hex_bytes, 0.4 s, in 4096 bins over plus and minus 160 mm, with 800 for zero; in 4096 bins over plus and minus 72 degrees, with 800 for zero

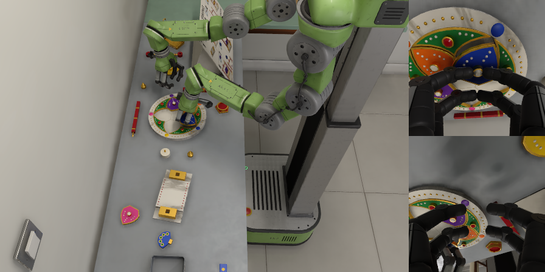R -136 1201 1121, 20 97 -14, 60 0 80, 26, tips 18 -21 131, 18 21 131, -18 20 130, -18 -20 130. L -87 1226 957, -25 97 4, -19 -1 -98, 10, tips 18 14 131, 18 -12 131, -18 -6 130, -18 8 130. Base. Camera 1269, 0 82 58, 100 0 0

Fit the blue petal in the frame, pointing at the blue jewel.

8018047FC800800800CCB80080080080080080080080080080080080081E7F887E7CC80380EFFF800800800800800800800800800800800800800800800
